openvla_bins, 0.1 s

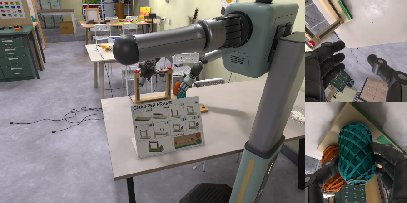R 241 -91 1688, -40 68 61, -45 43 -78, 55, tips 0 -36 145, 23 32 146, 0 37 147, -23 31 146. L -52 -121 1209, -25 45 86, -34 79 -51, 40, tips 0 30 145, 23 -28 146, 0 -28 146, -23 -27 147. Base. Camera 1594, 1 -87 -49

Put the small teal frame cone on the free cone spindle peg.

128 128 128 128 128 128 82 128 123 129 128 130 129 128 133 129 128 130 129 128 128 128 128 128 128 94 128 130 128 128 125 128 128 126 128 128 125 128 128 128 128
